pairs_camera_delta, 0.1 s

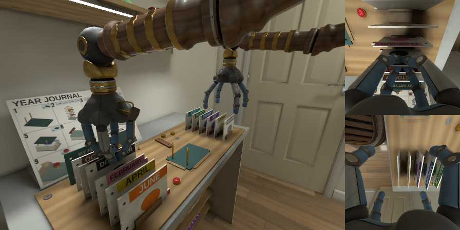R 258 -51 770, 1 95 30, -12 -30 95, 178, tips 0 -99 179, 98 0 179, 0 98 179, -98 0 179. L -167 115 445, 1 95 30, 13 30 -95, 5, tips 0 11 179, 12 0 179, -1 -13 179, -13 -1 179. Base. Camera 1168, -1 -95 -30

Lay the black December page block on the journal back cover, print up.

R: position x=-1 y=+0 z=-1 rotation rx=-0.2 ry=-0.7 rz=+0.4 grip=+1 index index_x=+0 index_y=+0 index_z=+0 middle middle_x=+0 middle_y=+0 middle_z=+0 ring ring_x=+0 ring_y=+0 ring_z=+0 | L: position x=+18 y=-33 z=+14 rotation rx=-0.1 ry=+0.1 rz=-0.1 grip=-5 thumb thumb_x=+0 thumb_y=-15 thumb_z=-10 index index_x=-20 index_y=+0 index_z=-13 middle middle_x=+1 middle_y=+21 middle_z=-14 ring ring_x=+22 ring_y=+2 ring_z=-14 | base forward=+0 left=+0 turn_left=+0.0
